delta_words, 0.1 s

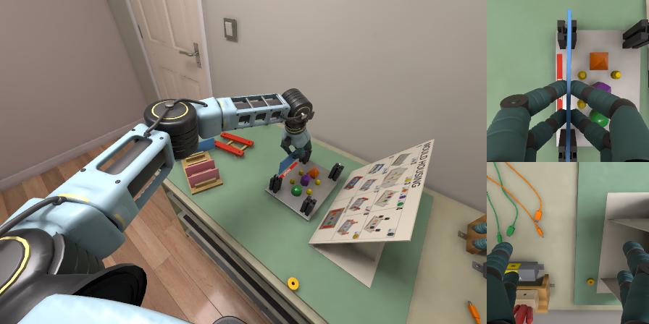R 472 333 103, 0 100 0, -76 0 65, 112, tips 19 -66 131, 19 66 131, -19 66 131, -19 -66 131. L 185 456 505, 24 94 25, 71 0 -70, 0, tips 19 7 129, 19 -6 130, -19 -6 131, -19 8 130. Base. Head 27 45. Camera 606, 0 71 71, 100 0 0

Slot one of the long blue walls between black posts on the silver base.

R right 0 tipaway 0i500500500m500500500r500500500 L down 3 away 1 tipnear 1 ccw 1 open 1t500478487i500533475m500534474r500465474 B500500500
